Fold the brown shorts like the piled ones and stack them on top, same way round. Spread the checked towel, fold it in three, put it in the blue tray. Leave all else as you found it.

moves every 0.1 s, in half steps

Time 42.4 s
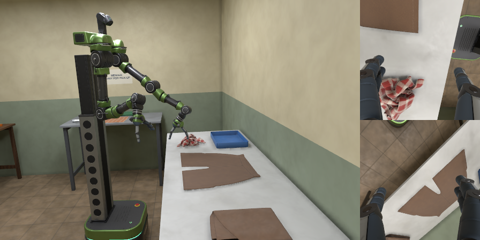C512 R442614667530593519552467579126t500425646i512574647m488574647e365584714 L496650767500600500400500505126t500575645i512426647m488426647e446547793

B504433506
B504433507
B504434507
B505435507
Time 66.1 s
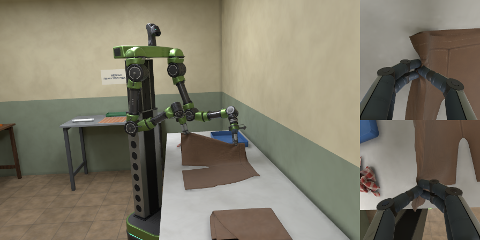C512 R512626712526595520494522403000t500497641i512506644m488506644e417608700 L599649705508600496489496401000t500505641i512494644m488493644e524604770

R497476465 L499484484498500499500
R497482470502500494500 L500488487
R498488483 L499492492500500497500
R498494493
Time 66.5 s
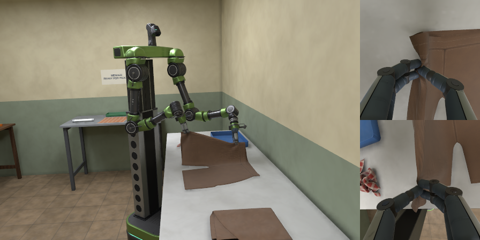C512 R512623707529593521494524403000t500497641i512506644m488506644e418608701 L600648703508600495489496401000t500505641i512494644m488493644e524604769

hold
hold
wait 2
B501498501
B505491504
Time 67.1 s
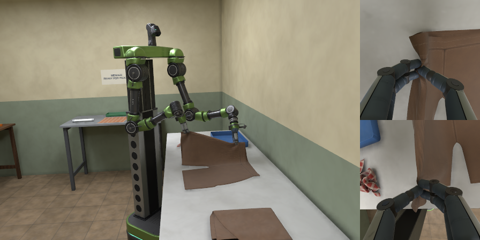C512 R512623707529594521494523403000t500497641i512506644m488506644e418608701 L599648703509600495489496401000t500505641i512494644m488493644e524604769

B510480508
B516470512
B520461516
B524454519
